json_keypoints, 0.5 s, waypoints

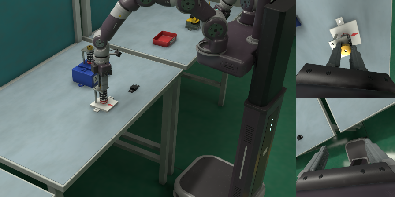R 269 -187 1059, 36 24 -90, -12 -95 -30, 94. L 427 472 955, 0 0 -100, -93 38 0, 25. Base. Camera -663 1607 1925, 50 -67 -55, -80 -61 2
{"right": {"points": [225.7, -216.0, 1166.7, 275.3, -132.8, 1075.8, 261.9, -240.6, 1041.3]}, "left": {"points": [427.5, 471.9, 1075.1, 406.2, 480.5, 955.1, 448.0, 463.4, 955.0]}, "base": [0.0, 0.0, 0.000]}

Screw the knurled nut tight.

{"right": {"points": [225.5, -216.2, 1166.7, 275.3, -133.0, 1075.9, 261.9, -240.8, 1041.3]}, "left": {"points": [427.0, 472.1, 1074.6, 424.7, 481.1, 954.6, 427.8, 461.1, 954.7]}, "base": [0.1, 0.0, 0.000]}
